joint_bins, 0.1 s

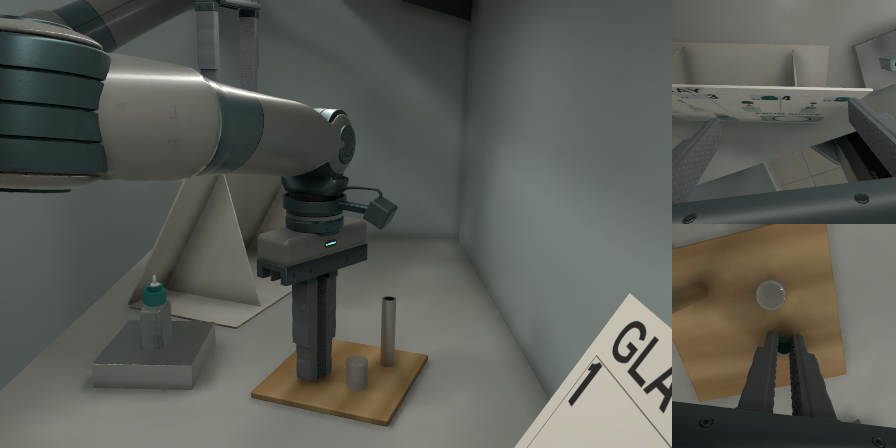R joints 90 3 -99 82 -88 80 -73, 599 93 23, 0 0 -100, -47 -88 0, 13. L joints 144 62 -112 125 -56 98 -119, 404 332 319, 0 0 -100, 0 -100 0, 128. Torso joints 626. Camera 797 -583 367, -24 94 -24, 97 25 1

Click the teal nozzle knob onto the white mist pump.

130 128 129 130 129 129 129 0 128 128 128 128 128 128 128 255 128
